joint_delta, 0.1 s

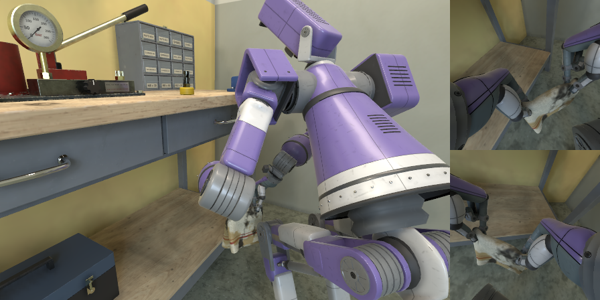R joints 102 8 -122 117 -165 73 -55, 294 120 459, -27 25 -93, 95 24 -21, 3, tips 18 28 125, 17 47 124, 6 45 63, -11 43 56. L joints -10 29 10 134 32 -52 24, 274 231 458, -17 -32 -93, -97 -11 21, 2, tips 11 -29 124, 18 -46 124, 7 -45 63, -10 -43 56. Torso joints 155. Camera -492 464 939, 93 -25 -27, -26 -97 1

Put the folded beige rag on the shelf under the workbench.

R522491494519504519516497t501535486i506471482m500499501r500500500 L489503511519502506504498t507468487i506529483m500501501r500501500 T476
